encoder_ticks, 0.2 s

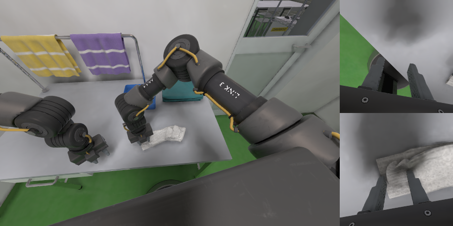R joints 98 -13 -121 97 -57 4 9, 408 49 818, 0 0 -100, 19 -98 0, 37. L joints 109 30 -126 141 -61 -9 39, 350 233 885, 0 1 -100, 43 -90 -1, 42. Torso joints 709. Base. Head -15 52. Camera 122 -19 1398, 59 -16 -79, -26 -97 0
3164,1896,670,3156,1404,2090,2151,37,3287,2389,613,3656,1355,1946,2497,42,709,0,0,2048,1878,2640

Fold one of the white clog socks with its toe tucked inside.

3160,1896,668,3154,1406,2088,2148,37,3287,2389,614,3655,1355,1947,2495,42,709,0,0,2048,1878,2640
